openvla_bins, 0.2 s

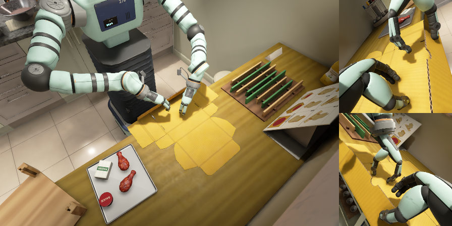R -32 -34 823, 25 40 88, 86 34 -39, 42, tips 14 11 105, 18 66 105, 3 66 105. L 63 -24 850, -13 55 82, 25 -78 57, 36, tips 12 -15 104, 18 -63 105, 3 -66 105. Base. Camera 1445, -3 -57 -82

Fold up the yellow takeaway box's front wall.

130 130 128 128 127 128 80 128 128 128 128 128 128 128 128 128 128 128 128 128 128 128 118 128 128 128 128 128 128 128 129 128 128 128 128
